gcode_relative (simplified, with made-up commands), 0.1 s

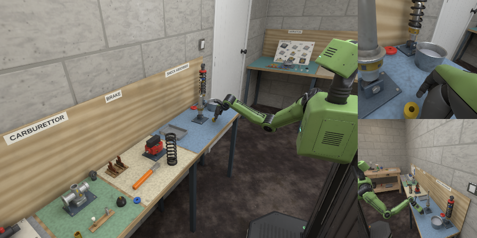R 607 -445 43, 34 9 -94, 26 -97 0, 32, tips 15 14 124, 15 78 126, 6 43 74, -10 40 66. Base. Camera 291 878 768, 37 -80 -48, -92 -40 -3

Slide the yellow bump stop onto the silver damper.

G91 G1 X1.4 Y0.2 Z-3.3 A0.0 B0.0 C0.3 S27.4
M100 (thumb) -0.1 1.0 0.0
M100 (index) 0.0 -1.6 0.0
